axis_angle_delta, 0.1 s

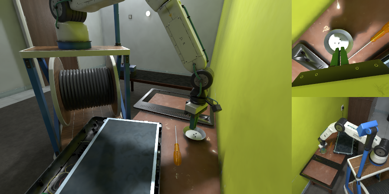R 769 418 51, 0 0 -100, 36 -93 0, 5. Camera 1162 20 426, -84 35 -42, 38 93 2

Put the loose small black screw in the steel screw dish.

position: -0.2 -0.1 -0.8; gripper: 0.6
